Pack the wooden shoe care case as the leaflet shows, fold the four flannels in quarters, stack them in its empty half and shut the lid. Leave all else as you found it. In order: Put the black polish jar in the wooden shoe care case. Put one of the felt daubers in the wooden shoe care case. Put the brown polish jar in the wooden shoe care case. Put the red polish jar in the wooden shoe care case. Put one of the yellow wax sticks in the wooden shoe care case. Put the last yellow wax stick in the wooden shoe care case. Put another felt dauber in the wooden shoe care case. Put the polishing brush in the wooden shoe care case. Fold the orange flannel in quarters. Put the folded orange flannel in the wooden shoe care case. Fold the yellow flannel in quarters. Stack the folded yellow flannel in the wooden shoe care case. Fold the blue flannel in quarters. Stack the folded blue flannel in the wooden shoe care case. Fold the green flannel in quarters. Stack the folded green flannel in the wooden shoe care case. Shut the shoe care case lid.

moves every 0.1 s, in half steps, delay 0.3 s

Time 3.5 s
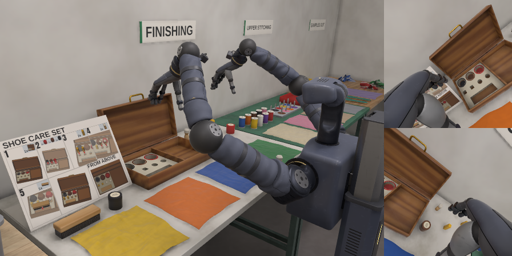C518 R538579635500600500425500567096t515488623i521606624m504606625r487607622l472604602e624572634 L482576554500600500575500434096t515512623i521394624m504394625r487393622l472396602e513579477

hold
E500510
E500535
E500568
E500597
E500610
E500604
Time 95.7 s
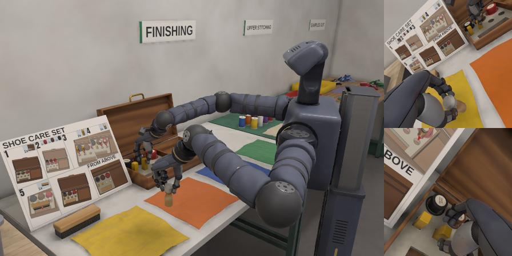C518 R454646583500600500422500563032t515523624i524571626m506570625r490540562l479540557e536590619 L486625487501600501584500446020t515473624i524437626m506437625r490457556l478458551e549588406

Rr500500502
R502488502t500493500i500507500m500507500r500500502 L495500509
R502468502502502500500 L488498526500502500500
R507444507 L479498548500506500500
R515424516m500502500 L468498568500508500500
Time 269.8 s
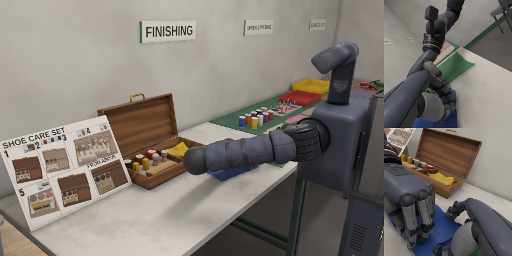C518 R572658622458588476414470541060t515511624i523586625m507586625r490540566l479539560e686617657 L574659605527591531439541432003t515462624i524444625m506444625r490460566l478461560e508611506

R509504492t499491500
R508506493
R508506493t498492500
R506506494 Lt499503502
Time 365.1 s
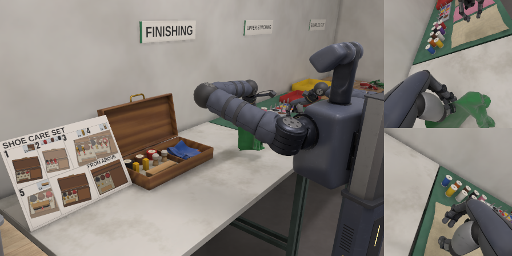C518 R641631696488599501438492578024t515527624i524567625m506567625r490540566l478539559e731591636 L574624641503600493484494402000t514465625i524451625m506449626r490457556l478458551e516569560

L465500468496478499500
L467500467496478499500
L467500467494476500500
L466500469494476500500
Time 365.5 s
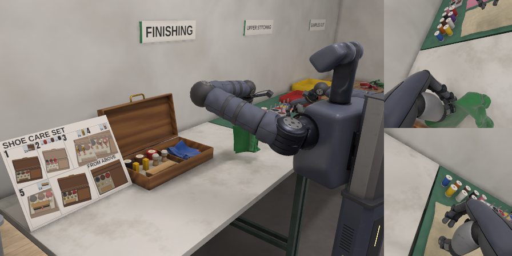C518 R641631696488599501438492578024t515527624i524567625m506567625r490540566l478539559e731591636 L567624634505599490501490400000t513464625i524452625m506449626r490457556l478458551e513566554

L466500469494478500500e489492471
L466500466494478500500e490490469
L466500466496476499500e490492469
L467500467496476499500t507457478
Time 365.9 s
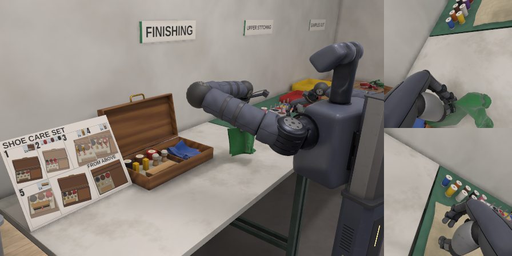C518 R641631696488599501438492578024t515527624i524567625m506567625r490540566l478539559e731591636 L560624627507599488518487403000t513464625i524452625m506449626r490457556l478458551e509566547

L467500467493476499500
L466500469493478499500m497521487
L465500468494478500500
L466500466494476500500
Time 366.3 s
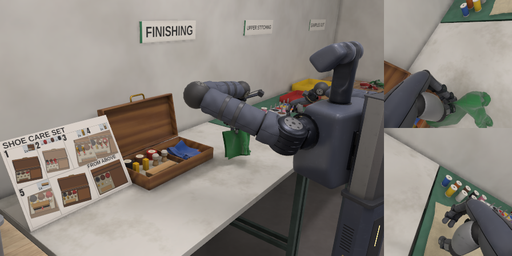C518 R641631696488599501438492578024t515527624i524567625m506567625r490540566l478539559e731591636 L553624620510598486534483408000t513464625i524452625m506449626r490457556l478458551e507564540

L467500467496476499500
L467500467496476499500
L465500468494478500500e496494469
L466500466494478500500
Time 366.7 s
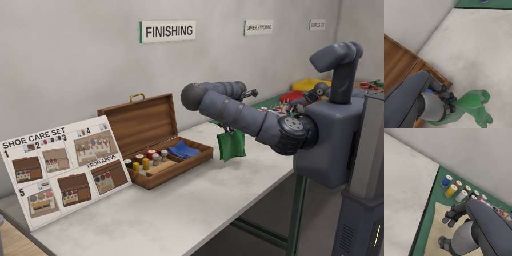C518 R641631696488599501438492578024t515527624i524567625m506567625r490540566l478539559e731591636 L546624613514598484550479416000t513464625i524452625m507449626r490457556l478458551e505564534

L467498467494476500500
L467500467494476500500
L469500472496480499500
L473500476496482499500
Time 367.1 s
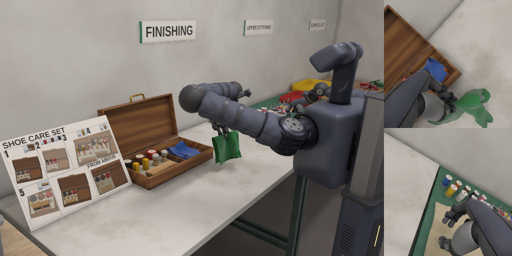C518 R641631696488599501438492578024t515527624i524567625m506567625r490540566l478539559e731591636 L539624605517597483563476426000t513464625i524452625m507449626r490457556l478458551e503564527

L479500481497486500500
L488500486497490500500
L494500492
hold
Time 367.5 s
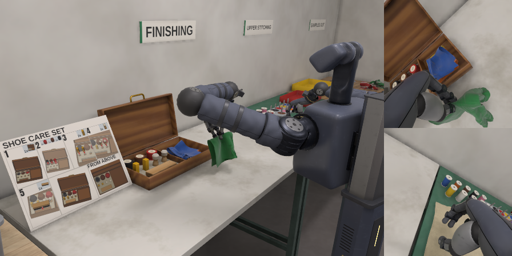C518 R641631696488599501438492578024t515527624i524567625m506567625r490540566l478539559e731591636 L533624600520597483573474437000t513464625i524452625m507449626r490457556l478458551e502565521

hold
hold
hold
hold
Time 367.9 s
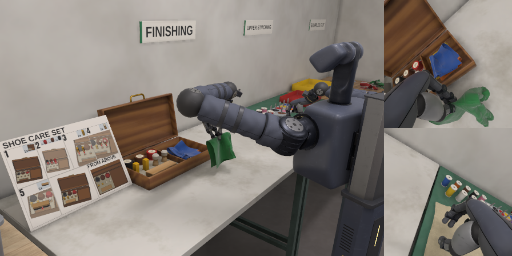C518 R641631696488599501438492578024t515527624i524567625m506567625r490540566l478539559e731591636 L531624598521596483575473440000t513464625i524452625m507449626r490457556l478458551e502566519

hold
hold
hold
L496502504
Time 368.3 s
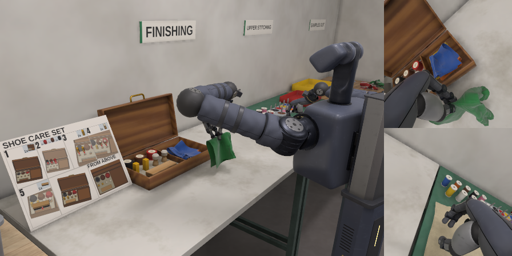C518 R641631696488599501438492578024t515527624i524567625m506567625r490540566l478539559e731591636 L531624598521596483575473439000t513464625i524452625m507449626r490457556l478458551e502565520

L489508509
L481512512
L477516517
L474516520
L474518520499500499500
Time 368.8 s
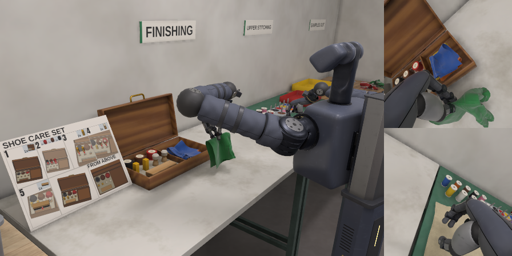C518 R641631696488599501438492578024t515527624i524567625m506567625r490540566l478539559e731591636 L531624599520596483575473439000t513464625i524452625m507449626r490457556l478458551e502566520

L474518517e500502508
L475516518
L475514518
L474516520
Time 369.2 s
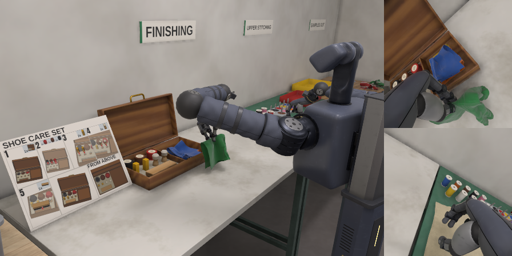C518 R641631696488599501438492578024t515527624i524567625m506567625r490540566l478539559e731591636 L525628603521596482575473440000t513464625i524452625m507449626r490457556l478458551e501568522

L474514520499500499500
L474512520
L474512520
L474512520
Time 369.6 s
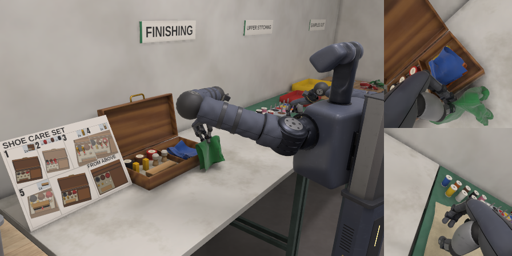C518 R641631696488599501438492578024t515527624i524567625m506567625r490540566l478539559e731591636 L520632607521596482575472440000t513464625i524452625m507449626r490457556l478458551e502569524

L473510521
L474508522
L474508522
L473508521
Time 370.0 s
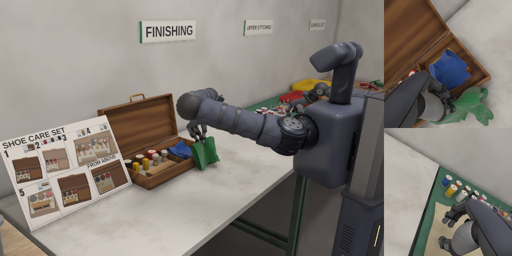C518 R641631696488599501438492578024t515527624i524567625m506567625r490540566l478539559e731591636 L514634611522596481574471440000t513464625i524452625m507449626r490457556l478458551e502571527

L473508521
L473508521e504500517
L473508521503500503500e503500514
L473506521e503502514
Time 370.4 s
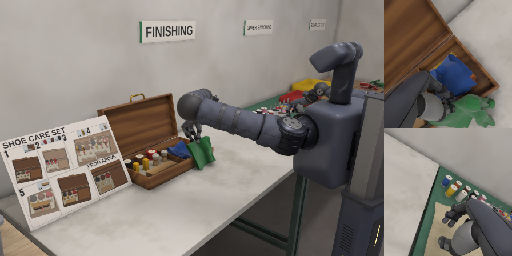C518 R641631696488599501438492578024t515527624i524567625m506567625r490540566l478539559e731591636 L508636616522596481574471440000t513464625i524452625m507449626r490457556l478458551e502572530

L474506522503500503500
L474506522504500504500
L474506520
L474504520503498503500
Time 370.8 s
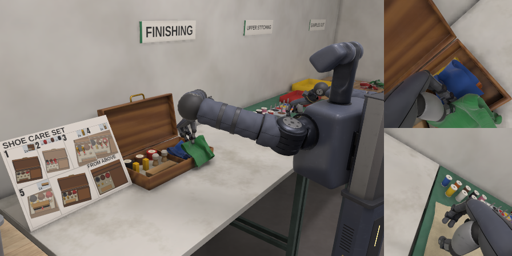C518 R641631696488599501438492578024t515527624i524567625m506567625r490540566l478539559e731591636 L503638621521596482575472439000t513464625i524452625m507449626r490457556l478458551e503573534

L473504521504498504500
L474506522503500506500
L474506522503500506500
L473506521504500504500
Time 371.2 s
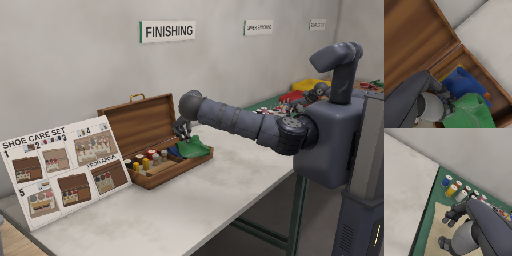C518 R641631696488599501438492578024t515527624i524567625m506567625r490540566l478539559e731591636 L497639625519597484575475439000t513464625i524452625m507449626r490457556l478458551e503575537

L474508520506500505500
L475508521505500507500
L475508521506500508500
L474508520506500508500e505502513
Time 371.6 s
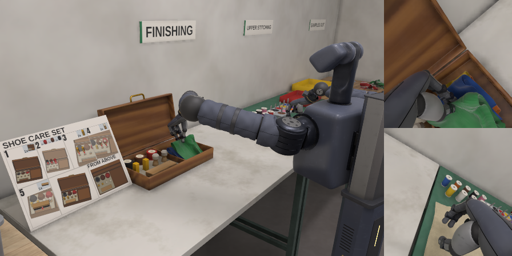C518 R641631696488599501438492578024t515527624i524567625m506567625r490540566l478539559e731591636 L491640630516598487576479439000t513464625i524452625m507449626r490457556l478458551e504576541

L477512517505500507500e505504513
L484512515506500505500e503504508
L489512509504500504500
L493508505504500504500
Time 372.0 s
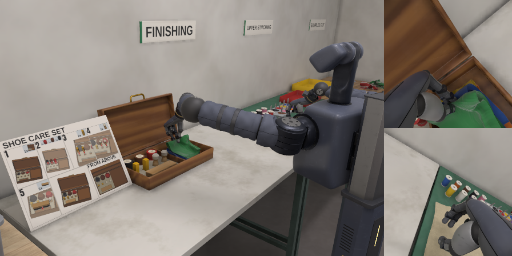C518 R641631696488599501438492578024t515527624i524567625m506567625r490540566l478539559e731591636 L485642635511599490577485438000t513464625i524452625m507449626r490457556l478458551e505578544

L496506502
hold
hold
L500498500
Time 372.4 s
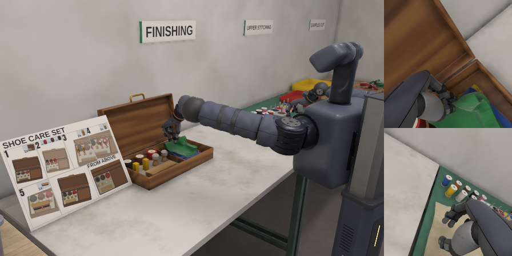C518 R641631696488599501438492578024t515527624i524567625m506567625r490540566l478539559e731591636 L483645637508599494577490437000t513464625i524452625m507449626r490457556l478458551e505579545

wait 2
L500502500t507461481i494516492m497518489
L499506501t504478491i498503498m499506494r500502504l501501503
L497506503t503499498i501490500m499492498r500504505l501502507
L497504503t502507499i500485500m499487499r500502505l500502505
L497500503t502511500i500483501m499488500
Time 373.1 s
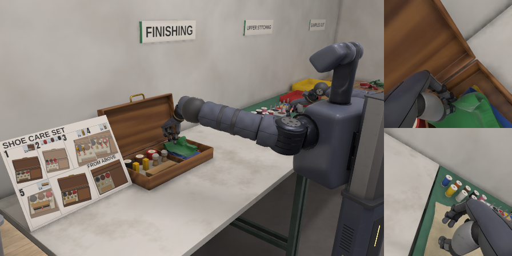C518 R641631696488599501438492578024t515527624i524567625m506567625r490540566l478539559e731591636 L482645637508600494577490437000t513464625i524452625m507449626r490457556l478458551e505579545

L496498504i499490500r500500502l500500502
L495496506t500503500i499498499m500498500r500500502
L493494505i499502499r500500502
L492490506t500499500i500502500r500500502l500500501
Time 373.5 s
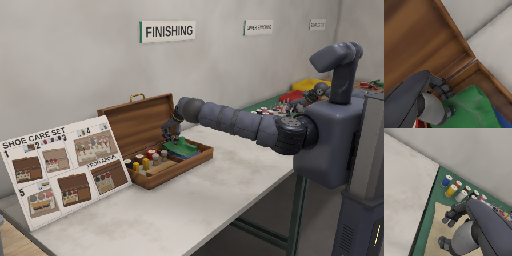C518 R641631696488599501438492578024t515527624i524567625m506567625r490540566l478539559e731591636 L482646638508600494577490437016t515468624i524437626m506437625r490460562l478461557e506580546

L492488506m500501500r500500502
L493486505r500500502
L496482504
L497478503
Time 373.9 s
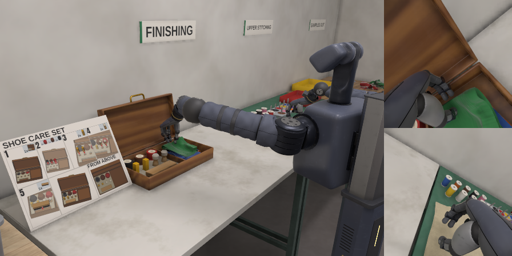C518 R641631696488599501438492578024t515527624i524567625m506567625r490540566l478539559e731591636 L480645639508600494577490437021t515471624i523435625m506435625r490460564l478460559e506580547

L497476503
L499484501
hold
hold
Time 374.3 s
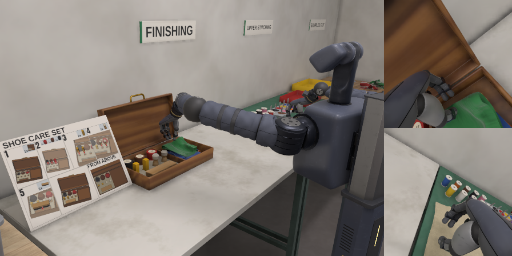C518 R641631696488599501438492578024t515527624i524567625m506567625r490540566l478539559e731591636 L479641640508600494577490437020t515471624i524436625m506436625r490460566l478460559e507579548

hold
L500480497
L498460493
L497450489501500501500
L494452486502500504500
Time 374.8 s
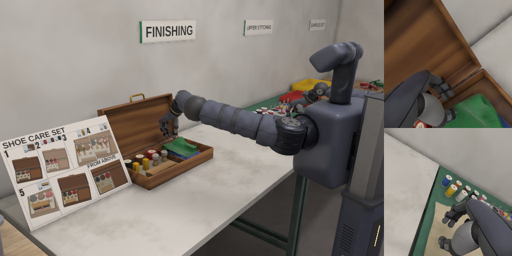C518 R641631696488599501438492578024t515527624i524567625m506567625r490540566l478539559e731591636 L479639640508600494577490437020t515471624i524436625m506436625r490460566l478460559e507578548

L489454482505500507500e495472473
L486458479506500508500
L484458479506500508500
L484458479506500508500
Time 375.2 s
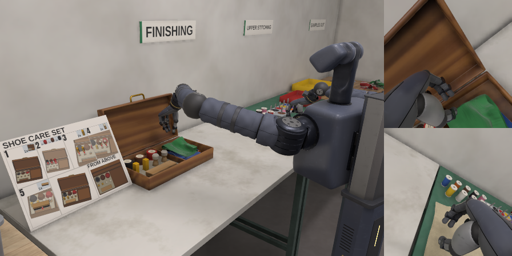C518 R641631696488599501438492578024t515527624i524567625m506567625r490540566l478539559e731591636 L478630638506600495577492437020t515471624i524436625m506436625r490460566l478460559e506575545

L484456479506500508500
L486458479506500508500
L486458479506500508500
L485460481507498507500
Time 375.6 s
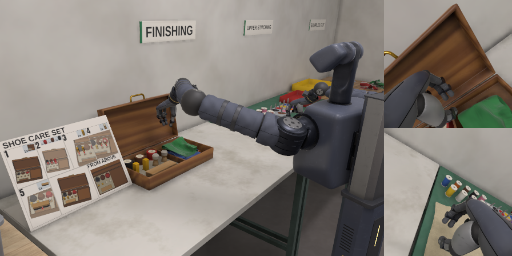C518 R641631696488599501438492578024t515527624i524567625m506567625r490540566l478539559e731591636 L475621634500600500578500437020t515471624i524436625m506436625r490460566l478460559e505570538

L491474489504500504500
hold
hold
hold
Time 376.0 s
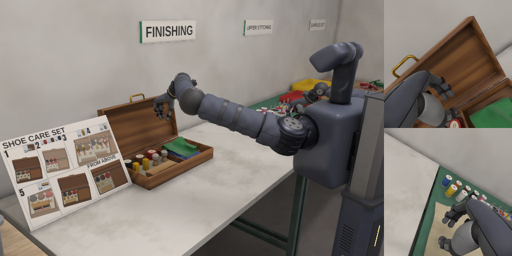C518 R641631696488599501438492578024t515527624i524567625m506567625r490540566l478539559e731591636 L471612630494600504578507438020t515471624i524436625m506436625r490460566l478460559e503568532

hold
L494490497501498501500
L487478496503498503500t500496499i500502499m500502499r500500499l501500500
L480462495505500507500t500501500i500499500m501500500r499500500e502484491
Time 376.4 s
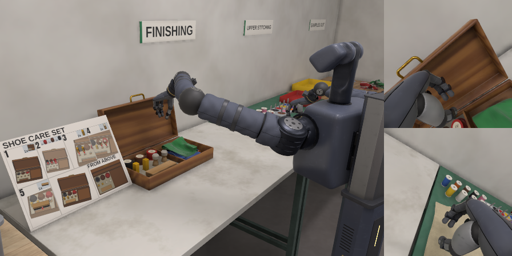C518 R641631696488599501438492578024t515527624i524567625m506567625r490540566l478539559e731591636 L471611630493600505577508437020t515471624i524436625m506436625r490460566l478460559e503567531

L476454494506500508500t500497500i500501500m500502500r500500499
L474448493506500508500t501494498i499503499m500503499r500500497l500500498
L473450494507500507500t501490498i499505499m499505499
L473450494507500507500t500503501i500499501m500498501r500500501l500501501
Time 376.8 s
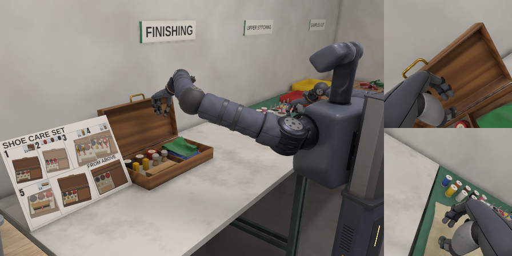C518 R641631696488599501438492578024t515527624i524567625m506567625r490540566l478539559e731591636 L468607629491599507578511438018t515469624i524436625m506437625r490460566l479460559e503566530

L473452494506500508500l500500502
L470452497506500508500
L466454501506500508500m500499500l500500501
L461462507505500507500
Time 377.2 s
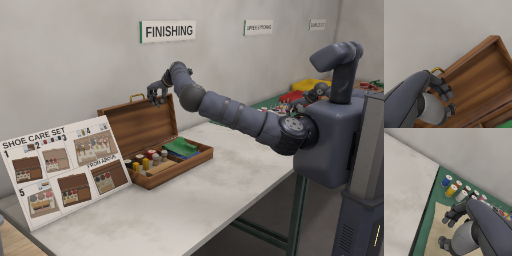C518 R641631696488599501438492578024t515527624i524567625m506567625r490540566l478539559e731591636 L463596628486598512577518439009t516463623i523439625m506440624r490460564l479461558e504564529

L458470513505500507500e508490527
L454480520504500504500e511494535
L453484525503500503500
L456490525503500503500
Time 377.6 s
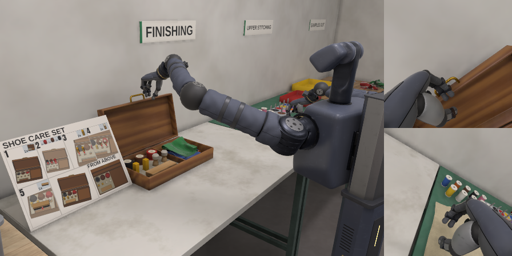C518 R641631696488599501438492578024t515527624i524567625m506567625r490540566l478539559e731591636 L455586628480597515576525440019t515470624i523436626m506436625r490460566l478461560e505562530

L461492522
L471496514
L481496509
L490498505
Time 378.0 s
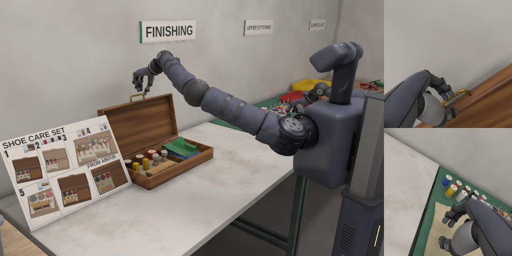C518 R641631696488599501438492578024t515527624i524567625m506567625r490540566l478539559e731591636 L445583633478596518575528440019t515470625i523436626m506436625r490460566l478461560e507562539

L497498503500500503500
hold
hold
L499500499
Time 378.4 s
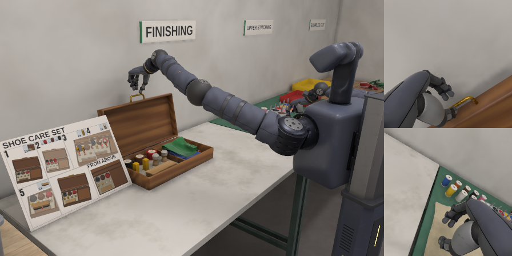C518 R641631696488599501438492578024t515527624i524567625m506567625r490540566l478539559e731591636 L441582636478596518575529440019t515470625i523436626m506436625r490460566l478461560e509563545

L499504499
L499508501
L497510503
L497510503
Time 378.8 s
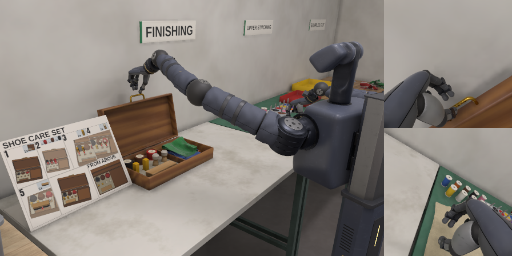C518 R641631696488599501438492578024t515527624i524567625m506567625r490540566l478539559e731591636 L441582636477596518574529440019t515470625i523436626m506436625r490460566l478461560e509563545

L499512501
L499512501
L496512502
L496510502
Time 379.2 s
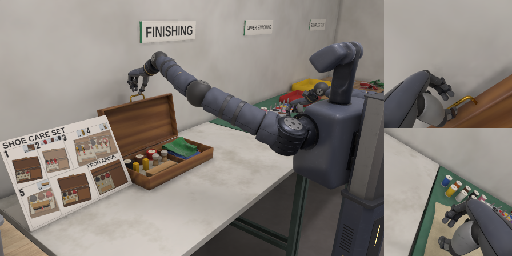C518 R641631696488599501438492578024t515527624i524567625m506567625r490540566l478539559e731591636 L440584636477596518574529440019t515470625i523436626m506436625r490460566l478461560e509564546

L499510501
L499510501
L497510503
L497512503501500499500
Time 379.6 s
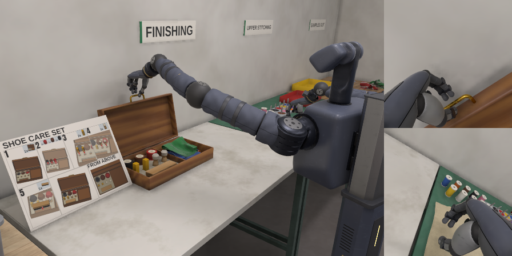C518 R641631696488599501438492578024t515527624i524567625m506567625r490540566l478539559e731591636 L439587637477596518575529440019t515470625i523436626m506436625r490460566l478461560e509565546

L499510501
L497508500
L497504500
L500502500
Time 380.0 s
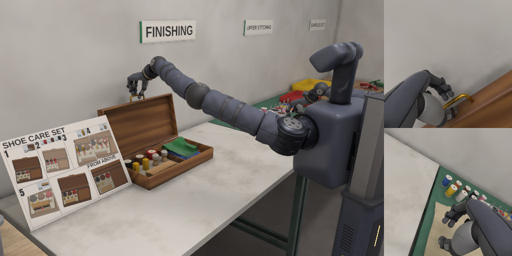C518 R641631696488599501438492578024t515527624i524567625m506567625r490540566l478539559e731591636 L439589637477596519575529440019t515470625i523436626m506436625r490460566l478461560e509567546

hold
hold
Lt500498500i500502500m500501500
Lt500494500i500506500m500505500
